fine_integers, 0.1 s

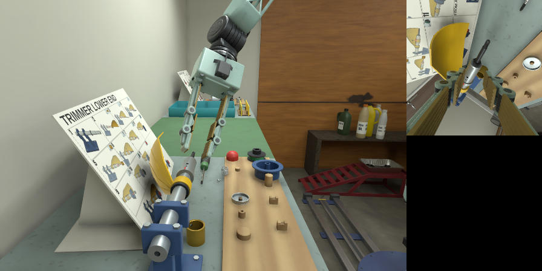R 897 336 157, 19 64 -75, -89 -21 -40, 42. Base. Camera 833 904 347, 9 -96 -28, -100 -9 -1
89715,33629,15709,-20070,13782,2867,4198,0,0,0

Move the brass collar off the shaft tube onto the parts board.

88628,35294,16778,-22342,12099,859,4698,-5,-3,-4
